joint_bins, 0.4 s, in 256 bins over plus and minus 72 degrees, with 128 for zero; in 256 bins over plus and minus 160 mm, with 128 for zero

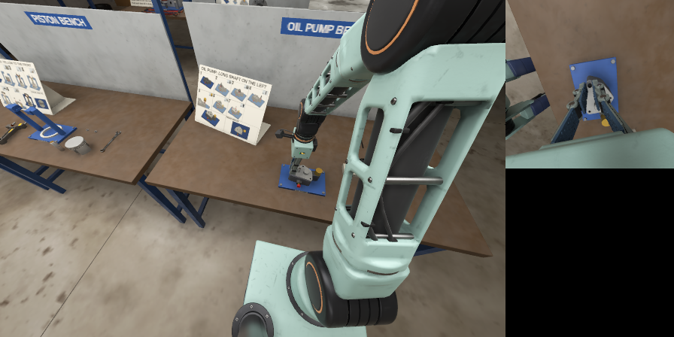R joints -15 23 -5 121 3 36 93, 427 76 94, 0 0 -100, 100 10 0, 14. Torso joints 396. Base. Camera -9 151 671, 56 13 -82, 22 -98 0

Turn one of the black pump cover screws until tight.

145 128 148 128 116 129 52 25 128 128 128 128
